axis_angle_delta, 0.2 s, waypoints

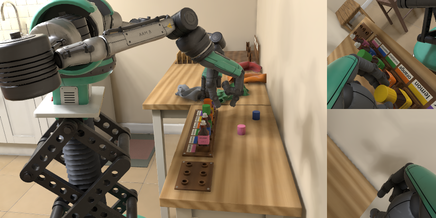R 404 -330 253, 0 1 -100, 100 0 0, 11, tips 15 29 124, 15 65 126, 6 44 74, -10 40 66, -21 39 60. L 470 141 113, 0 0 -100, 47 88 0, 23, tips 15 -26 124, 24 -64 125, 6 -64 125, -10 -41 62, -21 -40 56. Camera 199 -1050 524, 7 93 -35, 99 -10 -7

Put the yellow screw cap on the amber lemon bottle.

right position: 0.0 0.0 0.0; gripper: 1.0; thumb: 0.0 0.0 0.0; index: -0.1 0.0 -0.1; middle: 0.0 0.0 0.0; ring: 0.0 0.0 0.0; little: 0.0 0.0 0.0
left position: 0.0 0.0 0.0; rotation: 0.03 0.00 -1.00 16.7; gripper: 0.8; thumb: -0.1 -0.3 0.0; index: 0.0 0.2 0.0; middle: 0.0 0.2 0.0; ring: 0.0 0.0 0.0; little: 0.0 0.0 0.0
